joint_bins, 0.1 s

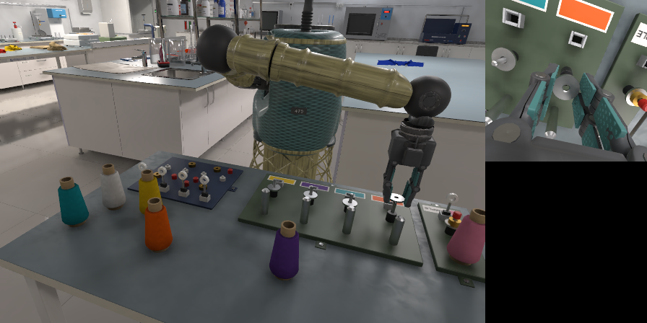R joints 105 5 79 87 106 81 -89, 702 225 90, 0 0 -100, 21 98 0, 31. Torso joints 526. Camera 1363 -63 455, -90 -12 -43, -14 99 3

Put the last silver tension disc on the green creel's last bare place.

127 128 127 128 127 127 128 49 128
